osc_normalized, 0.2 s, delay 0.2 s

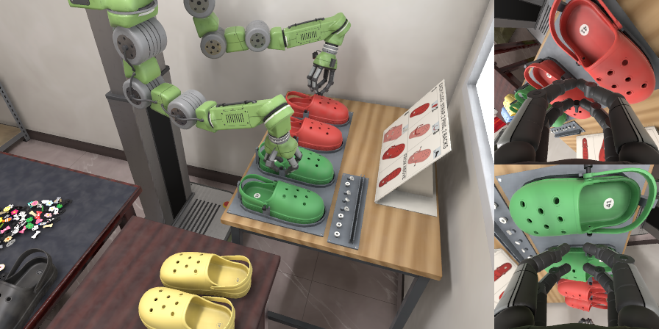R 523 -205 144, 5 29 -96, -100 9 -2, 18, tips 18 -17 146, 18 17 146, -18 18 147, -18 -18 147. L 524 278 150, -15 -38 -91, 70 61 -37, 0, tips 18 6 146, 18 -7 146, -18 -12 147, -18 13 147. Base. Camera 729 -1039 898, -28 70 -66, 94 34 -3

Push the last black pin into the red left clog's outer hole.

[0.000, 0.000, 0.000, 0.000, 0.000, 0.000, 0.71, 0.000, 0.000, 0.000, 0.000, 0.000, 0.000, 0.000, 0.000, 0.000, 0.000, 0.000, 0.000, -0.036, 0.262, 0.004, 0.130, -0.057, -0.344, 1.00, 0.000, 0.000, 0.000, 0.000, 0.000, 0.000, 0.000, 0.000, 0.000, 0.000, 0.000, 0.000, 0.000, 0.000, 0.000]
